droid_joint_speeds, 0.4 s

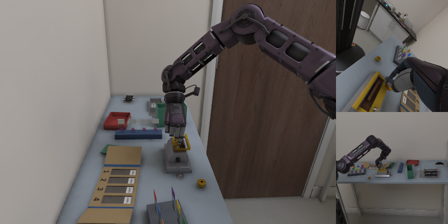R joints -45 135 -6 83 5 63 52, 423 -348 97, -1 1 -100, 0 100 1, 0, tips 21 38 101, 13 50 105, 5 38 53, -8 35 48, -19 35 43. Torso joints 636. Base. Camera 509 281 476, -7 -91 -41, -100 7 3

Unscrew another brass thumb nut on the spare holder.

[-0.01, -0.01, 0.00, 0.00, 0.00, 0.00, -0.01, 1.00, -0.003, -0.016, 0.006, -0.003, 0.017, 0.006, 0.000, 0.000, 0.000, 0.000, 0.000, 0.000, 0.000, 0.000, 0.000, 0.000, 0.000, 0.000, 0.000]
